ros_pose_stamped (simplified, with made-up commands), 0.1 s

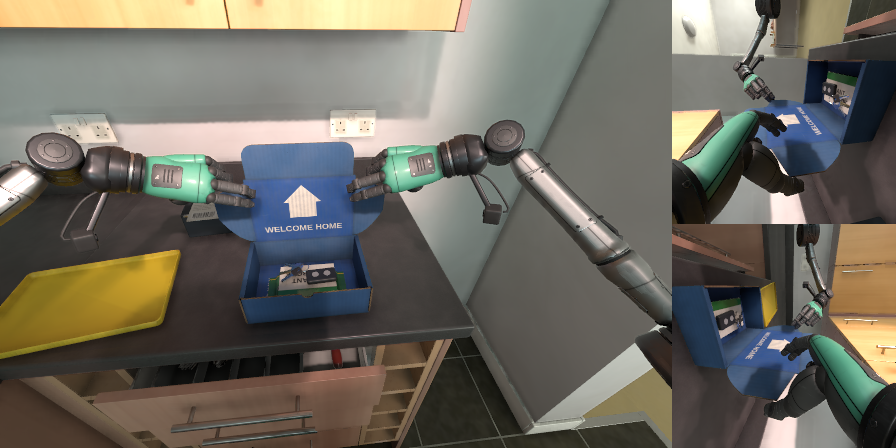R 572 -135 199, 68 36 -64, -35 92 14, 80, tips 15 -1 124, 23 94 126, 6 94 125, -10 40 67, -21 39 60. L 572 148 196, 69 -33 -65, 32 94 -14, 80, tips 15 0 125, 23 -94 125, 6 -94 125, -10 -40 66, -21 -39 59. Base. Head -6 33. Camera 120 -9 463, 80 -9 -60, -10 -99 1
right_pose: {position: {x: 0.5723, y: -0.1350, z: 0.1987}, orientation: {x: -0.134, y: 0.895, z: 0.141, w: 0.401}}
right_gripper: {position: 0.0795}
right_thumb: {thumb_x: 0.0149, thumb_y: -0.0006, thumb_z: 0.1244}
right_index: {index_x: 0.0235, index_y: 0.0939, index_z: 0.1255}
right_middle: {middle_x: 0.0060, middle_y: 0.0940, middle_z: 0.1253}
right_ring: {ring_x: -0.0096, ring_y: 0.0403, ring_z: 0.0666}
right_little: {little_x: -0.0214, little_y: 0.0391, little_z: 0.0599}
left_pose: {position: {x: 0.5723, y: 0.1481, z: 0.1959}, orientation: {x: 0.117, y: 0.900, z: -0.132, w: 0.399}}
left_gripper: {position: 0.0795}
left_thumb: {thumb_x: 0.0152, thumb_y: 0.0005, thumb_z: 0.1245}
left_index: {index_x: 0.0233, index_y: -0.0941, index_z: 0.1254}
left_middle: {middle_x: 0.0063, middle_y: -0.0940, middle_z: 0.1254}
left_ring: {ring_x: -0.0099, ring_y: -0.0405, ring_z: 0.0657}
left_little: {little_x: -0.0215, little_y: -0.0386, little_z: 0.0590}
base: {forward: 0.0000, left: 0.0000, turn_left: 0.000}
head: {pan: -0.105, tilt: 0.572}

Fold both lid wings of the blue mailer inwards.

right_pose: {position: {x: 0.5830, y: -0.1142, z: 0.1992}, orientation: {x: -0.129, y: 0.897, z: 0.135, w: 0.400}}
right_middle: {middle_x: 0.0060, middle_y: 0.0939, middle_z: 0.1253}
right_ring: {ring_x: -0.0096, ring_y: 0.0403, ring_z: 0.0667}
right_little: {little_x: -0.0203, little_y: 0.0390, little_z: 0.0595}
left_pose: {position: {x: 0.5836, y: 0.1269, z: 0.1976}, orientation: {x: 0.113, y: 0.898, z: -0.130, w: 0.404}}
left_gripper: {position: 0.0793}
left_thumb: {thumb_x: 0.0151, thumb_y: 0.0004, thumb_z: 0.1246}
left_index: {index_x: 0.0233, index_y: -0.0939, index_z: 0.1255}
left_ring: {ring_x: -0.0099, ring_y: -0.0406, ring_z: 0.0652}
left_little: {little_x: -0.0212, little_y: -0.0386, little_z: 0.0591}
base: {forward: 0.0000, left: -0.0001, turn_left: 0.000}
